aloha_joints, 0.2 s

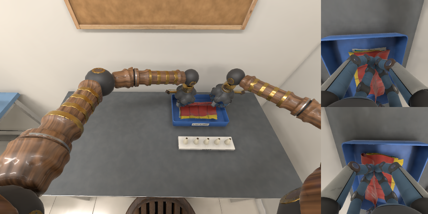R joints 63 73 -99 101 63 -76 -92, 709 -370 908, 20 0 -98, -68 72 -14, 2, tips 0 -11 176, 11 1 176, 1 10 177, -11 -2 177. L joints 5 76 -99 79 66 -76 -57, 711 -152 904, 21 -1 -98, 71 69 14, 0, tips 0 10 182, 11 1 176, 1 -7 182, -11 2 176. Torso joints 402. Base. Head 0 52. Camera 113 -3 1640, 61 0 -79, 0 -100 0
[0.083, 1.334, -1.721, 1.385, 1.152, -1.331, -0.997, 0.00, 0.000, 0.010, 0.182, 0.011, 0.001, 0.176, 0.001, -0.007, 0.182, -0.011, 0.002, 0.176, 1.106, 1.269, -1.734, 1.766, 1.103, -1.318, -1.609, 0.01, 0.000, -0.011, 0.176, 0.011, 0.001, 0.176, 0.001, 0.010, 0.177, -0.011, -0.002, 0.177, 0.402, 0.000, 0.000, 0.000, 0.002, 0.909]

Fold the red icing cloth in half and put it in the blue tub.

[0.091, 1.316, -1.743, 1.417, 1.103, -1.319, -0.955, 0.00, 0.000, -0.017, 0.164, -0.012, 0.000, 0.161, 0.000, 0.032, 0.157, 0.012, 0.000, 0.160, 1.132, 1.248, -1.762, 1.796, 1.049, -1.294, -1.590, 0.00, 0.000, 0.004, 0.167, -0.012, 0.000, 0.160, 0.000, -0.014, 0.160, 0.013, 0.000, 0.160, 0.402, 0.000, 0.000, 0.000, 0.003, 0.909]
